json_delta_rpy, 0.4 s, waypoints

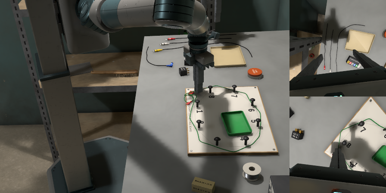R 388 -391 23, 0 0 -100, 18 -98 0, 1. L 613 -15 143, 0 0 -100, 0 -100 0, 128. Camera -136 -1580 867, 21 80 -56, 95 -30 -8

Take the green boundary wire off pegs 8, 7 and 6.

{"right": {"position": {"x": 22.1, "y": 26.9, "z": 64.0}, "rotation": {"roll": -0.1, "pitch": 0.1, "yaw": 0.0}, "grip": 0.00}, "left": {"position": {"x": 0.0, "y": 0.2, "z": -0.1}, "rotation": {"roll": 0.0, "pitch": -0.1, "yaw": 0.0}}}
